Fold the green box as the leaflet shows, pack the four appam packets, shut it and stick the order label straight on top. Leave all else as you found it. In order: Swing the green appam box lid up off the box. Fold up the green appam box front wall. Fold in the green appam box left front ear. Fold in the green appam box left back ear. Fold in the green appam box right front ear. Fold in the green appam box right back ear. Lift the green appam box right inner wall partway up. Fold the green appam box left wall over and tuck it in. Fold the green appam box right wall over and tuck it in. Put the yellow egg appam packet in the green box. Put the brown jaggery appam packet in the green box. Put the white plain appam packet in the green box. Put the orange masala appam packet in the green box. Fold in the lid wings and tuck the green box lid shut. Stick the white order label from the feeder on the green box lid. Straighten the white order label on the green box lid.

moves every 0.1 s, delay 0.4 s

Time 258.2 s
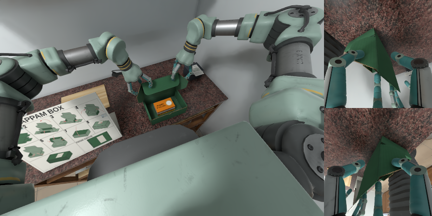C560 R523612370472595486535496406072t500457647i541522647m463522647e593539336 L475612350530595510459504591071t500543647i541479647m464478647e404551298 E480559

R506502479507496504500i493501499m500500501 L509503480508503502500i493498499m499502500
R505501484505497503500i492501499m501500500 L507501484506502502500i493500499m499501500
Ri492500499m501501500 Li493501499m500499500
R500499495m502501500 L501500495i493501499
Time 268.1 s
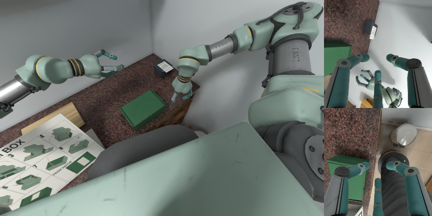C560 R525623342498600506534506406046t500469647i527515647m473515647e591537337 L447585360561544566470435570046t500531647i527484646m473484646e371565263 E480559

B499498423
B499499428
B500499434
B500499441
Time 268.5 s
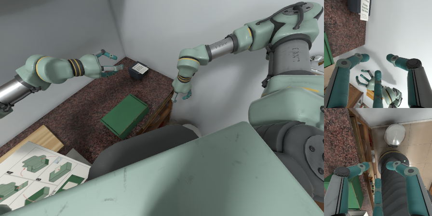C560 R524624342497600506534506406046t500469647i527515647m473515647e591537337 L447585360561544566470435570046t500531647i527484646m473484646e371565263 E480559

B500499450
B500499459
B500499469
B500500479
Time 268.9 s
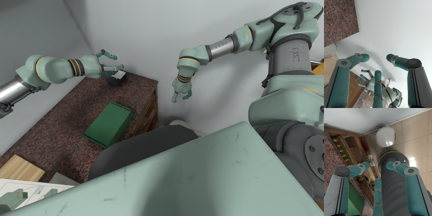C560 R524623342497600506534507406046t500469647i527515647m473515647e591537337 L447585360561544566470435570046t500531647i527484646m473484646e370565263 E480559

B500500490
hold
hold
hold
